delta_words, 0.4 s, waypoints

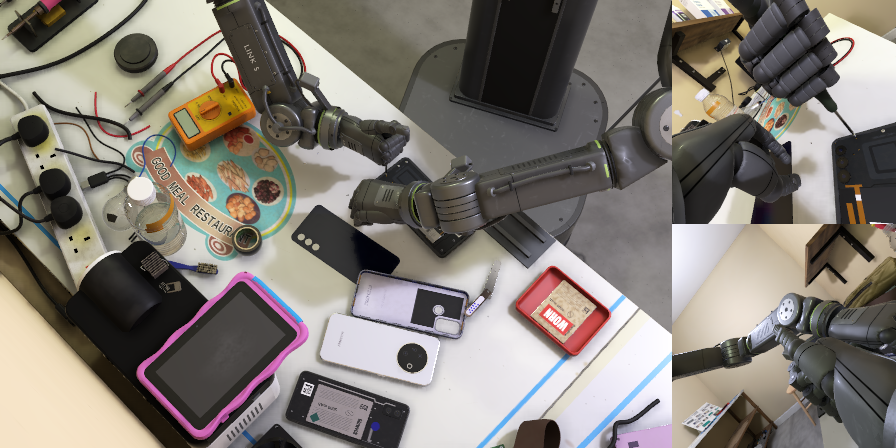R 83 1246 685, 94 -8 34, 33 -16 -93, 0, tips 59 78 67, 19 36 49, 5 34 43, -10 33 39, -23 30 41. L 9 1343 589, -20 98 7, 92 21 -33, 6, tips 13 -26 104, 13 -53 105, 6 -37 63, -8 -34 55, -18 -33 50. Base. Camera 1380, -3 92 39, 100 3 0

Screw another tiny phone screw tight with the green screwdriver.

R right 0t495503500i500501498m500502501r500502500l500501499 L right 0 close 1t500500500i500501499r500500500l500500500 B500500500
